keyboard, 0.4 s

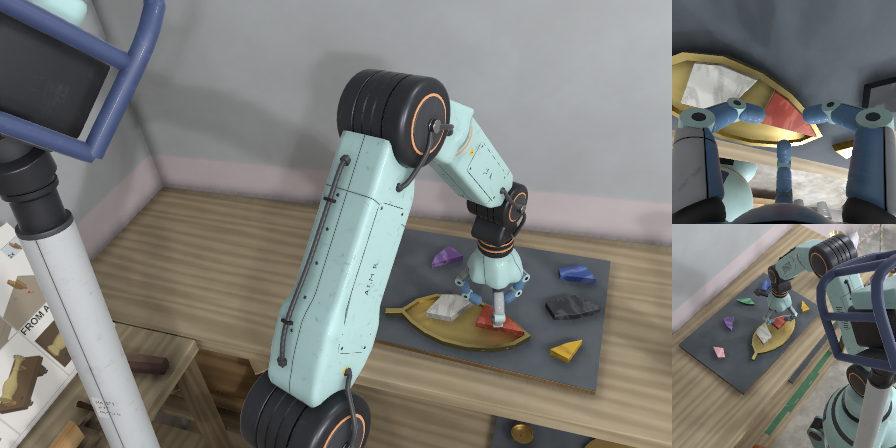R 182 849 771, 0 100 -2, 83 -1 -56, 46, tips 0 -31 133, 27 15 132, -27 16 133. Base. Camera 900, -8 62 78, 99 13 0

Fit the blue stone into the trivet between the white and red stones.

> d63 r19 w32 q29 j1 x11 thumb 0 3 -1 index -3 -2 -1 middle 3 -2 -1
